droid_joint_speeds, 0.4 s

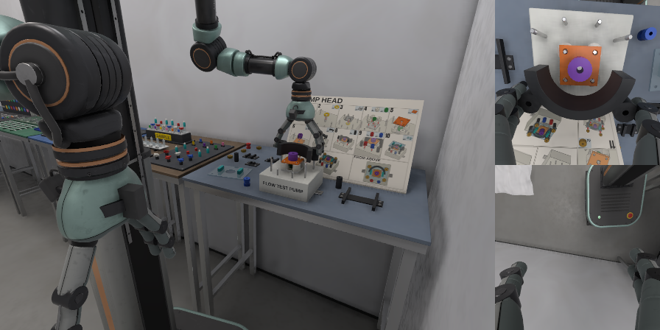R joints -44 19 125 13 -80 -79, 182 -291 137, 0 0 -100, 0 100 0, 126, tips 0 -75 146, 12 74 147, -12 74 147. L joints -22 27 108 25 -85 -5, 302 352 128, -1 0 -100, -97 23 1, 126, tips 0 77 144, 12 -72 146, -12 -73 145. Torso joints 945. Base. Camera 392 -471 374, -28 89 -35, 95 30 -2

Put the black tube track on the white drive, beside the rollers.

[0.00, 0.01, 0.00, 0.01, 0.01, 0.01, 0.00, 0.000, 0.000, 0.000, 0.000, 0.000, 0.000, 0.000, 0.000, 0.000, 0.05, -0.12, -0.18, -0.10, 0.11, -0.10, 0.08, 0.000, 0.011, -0.005, 0.000, -0.002, 0.000, 0.000, -0.002, -0.001, 0.000, 0.000, 0.000, 0.000]
